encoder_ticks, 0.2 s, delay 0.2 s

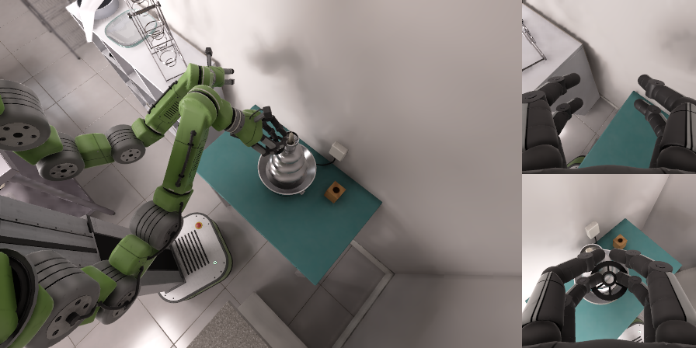R joints -32 -1 74 54 103 120 -89, 611 -39 423, 64 -29 -71, -40 -91 0, 4, tips 19 -12 144, 18 8 143, -18 16 146, -18 -16 146. L joints 6 -11 57 69 116 100 -77, 589 385 290, 41 58 -71, 82 -58 0, 72, tips 18 44 147, 18 -44 146, -18 -44 146, -18 44 146. Torso joints 840. Base. Camera 424 -336 1065, 14 34 -93, 88 -47 -4
1683,2041,2892,2664,3222,3408,1031,4,19,-12,144,18,8,143,-18,16,146,-18,-16,146,2113,1926,2698,2831,3373,3187,1167,72,18,44,147,18,-44,146,-18,-44,146,-18,44,146,840,0,0,2048

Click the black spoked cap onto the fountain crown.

1709,2217,2798,2558,3267,3356,1056,4,19,-12,144,18,8,143,-18,7,143,-18,-8,143,2113,1925,2699,2832,3373,3187,1167,72,18,44,147,18,-44,146,-18,-44,146,-18,44,146,840,0,0,2048
